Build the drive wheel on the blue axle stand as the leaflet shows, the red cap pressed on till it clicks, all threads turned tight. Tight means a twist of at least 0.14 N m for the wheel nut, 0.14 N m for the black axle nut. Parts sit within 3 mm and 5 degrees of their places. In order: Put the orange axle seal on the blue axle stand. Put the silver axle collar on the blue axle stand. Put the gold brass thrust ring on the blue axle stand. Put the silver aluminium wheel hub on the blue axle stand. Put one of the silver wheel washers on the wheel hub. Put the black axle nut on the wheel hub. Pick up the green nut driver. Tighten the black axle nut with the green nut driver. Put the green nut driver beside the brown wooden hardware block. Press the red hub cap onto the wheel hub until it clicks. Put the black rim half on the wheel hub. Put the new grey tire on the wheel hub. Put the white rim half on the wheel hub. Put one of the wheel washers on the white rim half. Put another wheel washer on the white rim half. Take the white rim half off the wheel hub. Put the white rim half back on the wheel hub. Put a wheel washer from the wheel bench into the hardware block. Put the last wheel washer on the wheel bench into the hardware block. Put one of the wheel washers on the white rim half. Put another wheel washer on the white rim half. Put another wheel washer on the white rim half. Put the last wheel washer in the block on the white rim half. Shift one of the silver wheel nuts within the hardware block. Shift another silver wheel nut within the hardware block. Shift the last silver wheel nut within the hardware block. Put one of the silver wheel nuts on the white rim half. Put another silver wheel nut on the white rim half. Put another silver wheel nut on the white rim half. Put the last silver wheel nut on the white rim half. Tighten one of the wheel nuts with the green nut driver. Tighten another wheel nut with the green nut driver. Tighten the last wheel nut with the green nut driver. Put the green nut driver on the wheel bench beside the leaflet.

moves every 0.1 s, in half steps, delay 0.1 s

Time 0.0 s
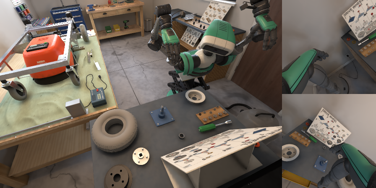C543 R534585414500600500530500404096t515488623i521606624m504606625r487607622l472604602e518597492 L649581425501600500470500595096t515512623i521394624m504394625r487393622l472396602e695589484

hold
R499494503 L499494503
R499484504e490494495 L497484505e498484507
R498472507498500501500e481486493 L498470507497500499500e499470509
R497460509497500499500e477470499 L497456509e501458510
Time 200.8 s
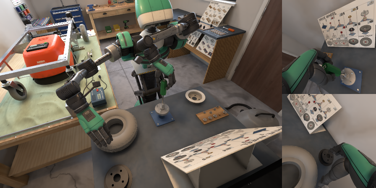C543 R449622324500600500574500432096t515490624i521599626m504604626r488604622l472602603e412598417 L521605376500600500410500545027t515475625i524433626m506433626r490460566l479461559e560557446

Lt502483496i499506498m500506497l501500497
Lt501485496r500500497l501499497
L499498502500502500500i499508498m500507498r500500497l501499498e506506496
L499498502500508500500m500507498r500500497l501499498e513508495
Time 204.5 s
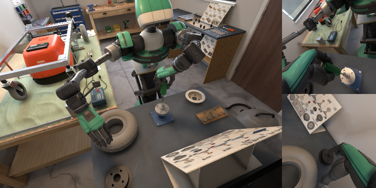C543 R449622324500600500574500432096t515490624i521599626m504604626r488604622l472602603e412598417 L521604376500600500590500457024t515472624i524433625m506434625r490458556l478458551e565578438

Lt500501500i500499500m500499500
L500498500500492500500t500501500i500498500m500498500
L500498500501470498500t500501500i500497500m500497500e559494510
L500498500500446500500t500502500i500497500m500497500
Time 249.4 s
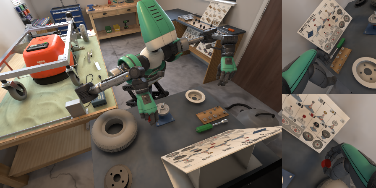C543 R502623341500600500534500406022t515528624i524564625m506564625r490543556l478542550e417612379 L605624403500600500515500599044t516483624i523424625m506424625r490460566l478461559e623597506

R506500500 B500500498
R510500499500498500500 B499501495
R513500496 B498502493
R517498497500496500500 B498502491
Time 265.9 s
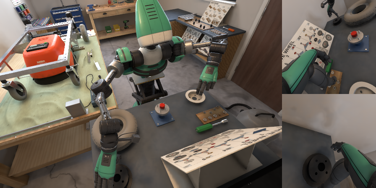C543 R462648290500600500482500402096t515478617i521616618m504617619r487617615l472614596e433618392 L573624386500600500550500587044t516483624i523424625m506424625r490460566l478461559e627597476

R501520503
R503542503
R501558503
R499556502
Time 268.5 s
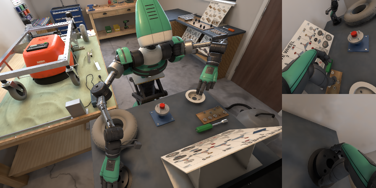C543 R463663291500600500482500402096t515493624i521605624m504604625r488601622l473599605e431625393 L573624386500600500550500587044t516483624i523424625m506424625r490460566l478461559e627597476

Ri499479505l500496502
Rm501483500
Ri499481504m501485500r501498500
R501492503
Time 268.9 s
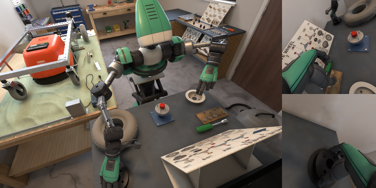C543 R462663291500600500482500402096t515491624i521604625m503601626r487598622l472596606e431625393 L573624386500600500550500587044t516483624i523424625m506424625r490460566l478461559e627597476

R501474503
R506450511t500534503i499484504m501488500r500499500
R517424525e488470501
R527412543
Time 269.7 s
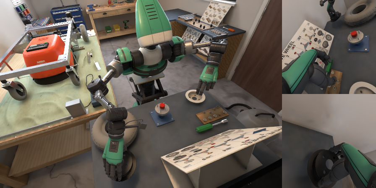C543 R470641302500600499483499401096t514490624i521603625m504600626r488598622l472596607e426618394 L573624386500600500550500587044t516483624i523424625m506424625r490460566l478461559e627598476

R557464593500498500500
R560476597e492494503
R561482599502498501500e495492502
R561482599503496499500
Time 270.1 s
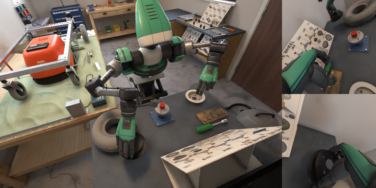C543 R482634320500600499484499401096t514490624i521603625m504600626r488598622l472596607e423617395 L573624386500600500550500587044t516483624i523424625m506424625r490460566l478461559e627598475

R561484599
R562482597
R562484597502498501500e526490490
R562484597e526472492
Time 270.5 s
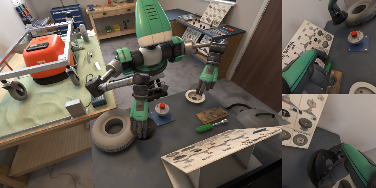C543 R495631340501600499485499401096t514490624i521603625m504600626r488598622l472596607e425616395 L573624386500600500550500587044t516483624i523424625m506424625r490460566l478461559e627598475

R561484599502498501500e525452493
R561486599503498499500e528440495
R563492600e534434497
R559500594502498501500e539436500
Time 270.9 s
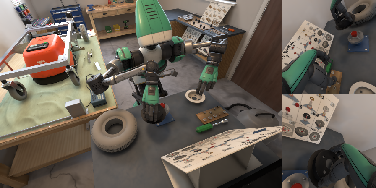C543 R509628359500600499487499401096t514490624i521603625m504600626r488598622l472596607e431608393 L573624386500600500550500587044t516483624i523424625m506424625r490460566l478461559e627598475

R552508584e537446501
R538524563500498500500e530462502
R521538536501498498500e509476504
R509548515e501490503
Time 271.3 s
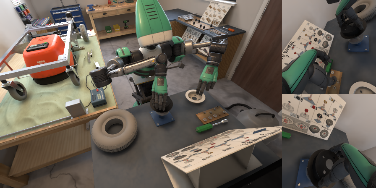C543 R520630376500600499488499401096t514490624i521603625m504600626r488598622l472596607e438597393 L573624386500600500550500587044t516483624i523424625m506424625r490460566l478461559e627598475

R502542505t501534503i498486503r500498500
R499532502
R500512500
hold
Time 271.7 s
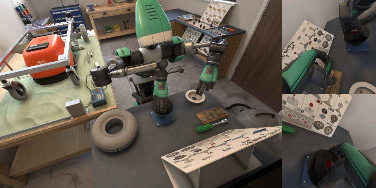C543 R521640377500600500489500401096t515491624i521603625m504601626r487598622l472596607e438597393 L573624386500600500550500587044t516483624i523424625m506424625r490460566l478461559e627598475

hold
R499502497496500498500
R498508495493500495500
R499516497
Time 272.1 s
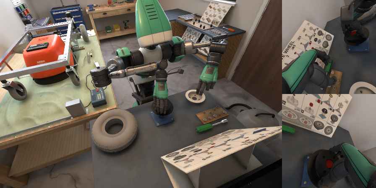C543 R521641377501600498489498401096t515491624i521603625m504601626r487598622l472596607e438597393 L573624386500600500550500587044t516483624i523424625m506424625r490460566l478461559e627598475

R500520500497500497500
R500520500498500499500
R500516500
hold
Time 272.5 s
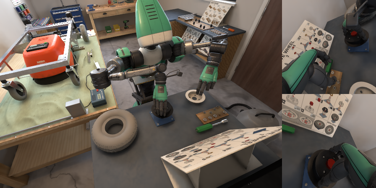C543 R521645376503600496489496401096t515491624i521603625m503601626r487598622l472596607e437599392 L573624386500600500550500587044t516483624i523424625m506424625r490460566l478461559e627598475

hold
hold
R499506502
R499514502
R500516500t500533503i499486503m502487500r500497500
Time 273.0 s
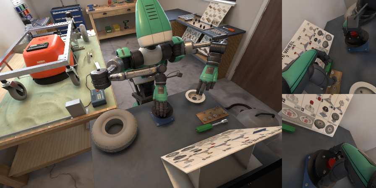C543 R521646376503600496489496401096t515491624i521603625m503601626r487598622l472596607e437600392 L573624386500600500550500587044t516483624i523424625m506424625r490460566l478461559e627598475

R500510500
R499504502
R499502502
hold
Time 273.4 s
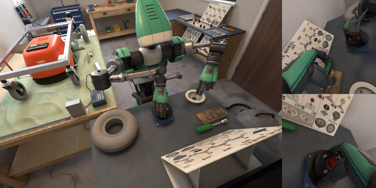C543 R521649376503600496488496401096t515490624i521603625m504600626r487597622l472596607e437601392 L573624386500600500550500587044t516483624i523424625m506424625r490460566l478461559e627598475

hold
R500504500t499517503i499493502m501494500r500498500
Rt500501500i500501500m500500501r500501500
Rt500499500m500501500l500501500
Rt500499500i500502499m500502500r500502500l500502499
Rt500499500i500502499m500502500r500503500l500503499
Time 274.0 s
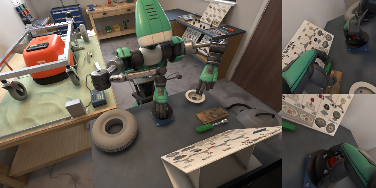C543 R521649376503600496489496401096t514487623i521604625m504602626r487598622l473595607e437601392 L573624386500600500550500587044t516483624i523424625m506424625r490460566l478461559e627598475

Ri500503499m500503500r500503500l500504498
Rt500493496i500506496m500509496r500512497l499510494
Rt501491495i500514493m500509496r500513496l500509495
Rt501493496i500509495r501510497l500508495
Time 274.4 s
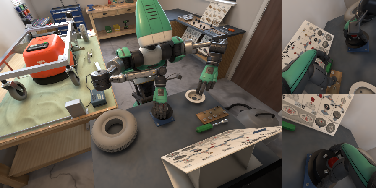C543 R521650376503600496489497401096t515483621i521608623m504608624r487607620l472603603e437602392 L573624386500600500550500587044t516483624i523424625m506424625r490460566l478461559e627598475

Rt500499499i500503499l500506496
Rt500502501i500497501m500501499
hold
Rl499503498
hold
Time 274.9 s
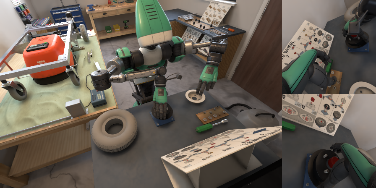C543 R521650376503600496489497401096t515481619i521612620m504613621r488614618l472610598e437602392 L573624386500600500550500587044t516483624i523424625m506424625r490460566l478461559e627598475

Rl500501499
R499498502
R499492502
R500484500
R500474500
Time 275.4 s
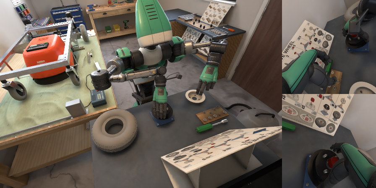C543 R521649377503600496489497401096t515481619i521613620m504613621r488614618l472611598e437601392 L573624386500600500550500587044t516483624i523424625m506424625r490460566l478461559e627598475

R500462500e496480505
R500454500
R500448500
R499454502
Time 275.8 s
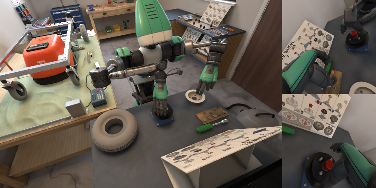C543 R521641376503600496489497401096t515481619i521613620m504613621r488614618l472611598e437598393 L573624386500600500550500587044t516483624i523424625m506424625r490460566l478461559e627597476

R500458500
R500472500
R500486500
hold
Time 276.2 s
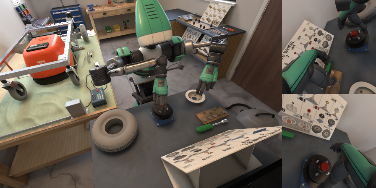C543 R521633376503600496489497401096t515481619i521613620m504613621r488614618l472611598e437595393 L573624386500600500550500587044t516483624i523424625m506424625r490460566l478461559e627597476

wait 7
Rt500502501i500498502m500499501
Rt500504502i500496503m500497502r500498501l500499501
R497500501t500507503i500494503m500495503r500495502l500497503
Rt500506503i500495502m500495503r500494503l500496503
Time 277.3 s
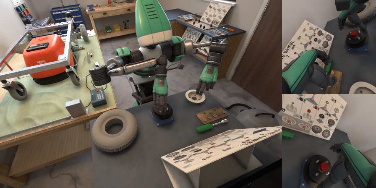C543 R521633376503600496489497401096t515483621i521610622m504611623r488613619l472610598e437595393 L573624386500600500550500587044t516483624i523424625m506424625r490460566l478461559e627597476

R500500500m500496502l500495504
Rt500501501i500499501
Rr500499501
hold
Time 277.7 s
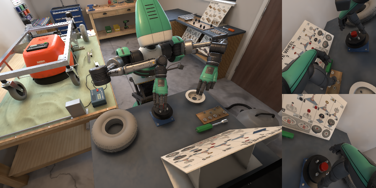C543 R521634376503600496489497401096t515487623i521607624m504607625r488608621l472605602e437595393 L573624386500600500550500587044t516483624i523424625m506424625r490460566l478461559e627597476

R489498500500494500500
R472496494497486501500
R453494488496476500500
R437492485494468499500e404520530
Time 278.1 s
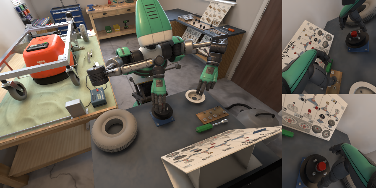C543 R517633376503600495495495400096t515488623i521606624m504606625r488607622l472605602e433596394 L573624386500600500550500587044t516483624i523424625m506424625r490460566l478461559e627597476

R427492483492464499500e390526546
R425494482492462499500e388532555
R425496482494462499500e394538567
R427498483494462499500e401540575
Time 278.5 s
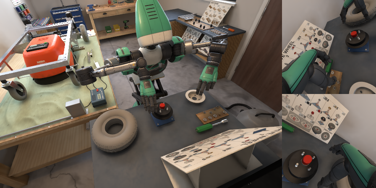C543 R503632372505599491521490403096t515488623i521606624m504606625r488607622l472605602e413601404 L573624386500600500550500587044t516483624i523424625m506424625r490460566l478461559e627598476

R427502483492462499500
R426504480493462497500
R424504479495462498500
R423504481495462498500
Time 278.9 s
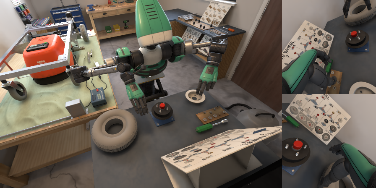C543 R487632369509599488547485413096t515488623i521606624m504606625r488607622l472605602e395610421 L573624386500600500550500587044t516483624i523424625m506424625r490460566l478461559e627598476

R425506482493462497500
R426508480493462495500
R424506479493462495500
R424506479495462496500e485518544
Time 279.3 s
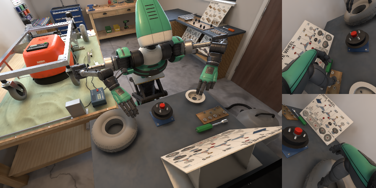C543 R472634366515598487568480429096t515488623i521606624m504606625r488607622l472605602e386616439 L573624386500600500550500587044t516483624i523424625m506424625r490460566l478461559e627597476

R426506480495462496500e492518529
R426508480495462496500e495514517
R426508480493460495500e497508507
R426506480494460493500e502504496
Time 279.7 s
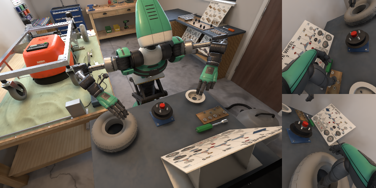C543 R456635362522597489583475451096t515488623i521606624m504606625r488607622l472605602e384619447 L573624386500600500550500587044t516483624i523424625m506424625r490460566l478461559e627598475

R426506480496462494500
R426506478496462494500
R426506478498462495500
R427508481498462495500
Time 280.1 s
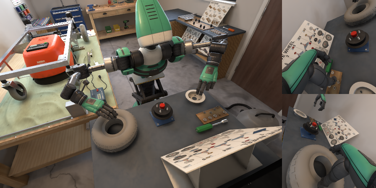C543 R441636359530595493592469476096t515488623i521606624m504606625r488607622l472605602e385619444 L573624386500600500550500587044t516483624i523424625m506424625r490460566l478461559e627598476

R436508482498466495500
R450506484499472497500
R467504490500482500500
R486502496500492500500
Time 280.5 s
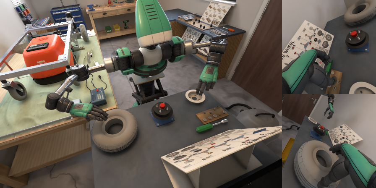C543 R429638356534594499594466498096t515488623i521606624m504606625r488607622l472605602e387617436 L573624386500600500550500587044t516483624i523424625m506424625r490460566l478461559e627598476

hold
hold
R500516500
R497534501
R497544501
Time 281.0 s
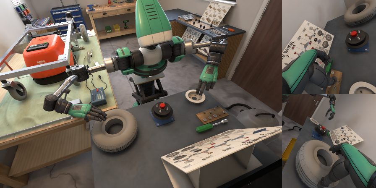C543 R428639356534594500594466500096t515488623i521606624m504606625r488607622l472605602e388616434 L573624386500600500550500587044t516483624i523424625m506424625r490460566l478461559e627598476

R499544502499500502500
R499542502
R499542502
R500538500
